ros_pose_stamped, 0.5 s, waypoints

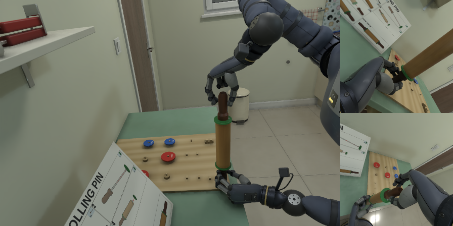R 437 16 338, 0 -1 -100, 90 -44 1, 31, tips 15 23 124, 23 69 126, 6 69 126, -10 42 58, -22 41 53. L 435 18 61, 56 -83 -5, -83 -56 -2, 18, tips 16 -28 124, 25 -61 126, 6 -62 125, -10 -43 56, -22 -42 50. Base. Camera 447 639 629, 21 -87 -45, -98 -17 -11
right_pose: {position: {x: 0.4370, y: 0.0156, z: 0.3385}, orientation: {x: 0.848, y: 0.531, z: -0.002, w: 0.005}}
right_gripper: {position: 0.0312}
right_thumb: {thumb_x: 0.0147, thumb_y: 0.0231, thumb_z: 0.1244}
right_index: {index_x: 0.0234, index_y: 0.0694, index_z: 0.1260}
right_middle: {middle_x: 0.0061, middle_y: 0.0693, middle_z: 0.1256}
right_ring: {ring_x: -0.0097, ring_y: 0.0419, ring_z: 0.0585}
right_little: {little_x: -0.0220, little_y: 0.0408, little_z: 0.0529}
left_pose: {position: {x: 0.4351, y: 0.0182, z: 0.0611}, orientation: {x: 0.638, y: -0.346, z: 0.612, w: 0.315}}
left_gripper: {position: 0.0184}
left_thumb: {thumb_x: 0.0155, thumb_y: -0.0279, thumb_z: 0.1242}
left_index: {index_x: 0.0248, index_y: -0.0610, index_z: 0.1256}
left_middle: {middle_x: 0.0065, middle_y: -0.0616, middle_z: 0.1254}
left_ring: {ring_x: -0.0104, ring_y: -0.0431, ring_z: 0.0556}
left_little: {little_x: -0.0222, little_y: -0.0419, little_z: 0.0504}
base: {forward: 0.0000, left: 0.0000, turn_left: 0.000}

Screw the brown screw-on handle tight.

right_pose: {position: {x: 0.4365, y: 0.0151, z: 0.3379}, orientation: {x: 0.457, y: 0.889, z: 0.000, w: 0.002}}
right_gripper: {position: 0.0315}
right_thumb: {thumb_x: 0.0147, thumb_y: 0.0241, thumb_z: 0.1244}
right_index: {index_x: 0.0233, index_y: 0.0703, index_z: 0.1260}
right_middle: {middle_x: 0.0060, middle_y: 0.0702, middle_z: 0.1256}
right_ring: {ring_x: -0.0097, ring_y: 0.0411, ring_z: 0.0647}
right_little: {little_x: -0.0216, little_y: 0.0396, little_z: 0.0583}
left_pose: {position: {x: 0.4360, y: 0.0184, z: 0.0591}, orientation: {x: 0.640, y: -0.347, z: 0.610, w: 0.313}}
left_gripper: {position: 0.0034}
left_thumb: {thumb_x: 0.0125, thumb_y: -0.0450, thumb_z: 0.1192}
left_index: {index_x: 0.0233, index_y: -0.0531, index_z: 0.1232}
left_middle: {middle_x: 0.0056, middle_y: -0.0523, middle_z: 0.1214}
left_ring: {ring_x: -0.0106, ring_y: -0.0434, ring_z: 0.0555}
left_little: {little_x: -0.0218, little_y: -0.0419, little_z: 0.0503}
